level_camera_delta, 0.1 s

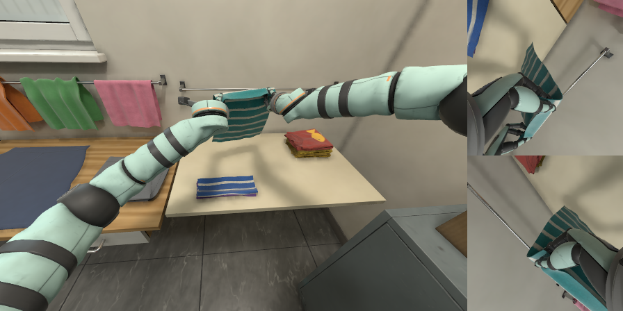R 135 183 599, -19 -37 91, -8 93 37, 0, tips 13 33 106, 19 41 105, 4 42 106. L -38 183 520, 11 -38 92, -5 -93 -38, 0, tips 13 -33 106, 18 -42 105, 6 -41 106. Base. Head -6 26. Camera 1284, 1 64 77, 100 -2 0

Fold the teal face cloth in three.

R500502502500500500500t502524490i497486493m500493496 L500501502500500500500t503475490i498515493m498508496 B500500500
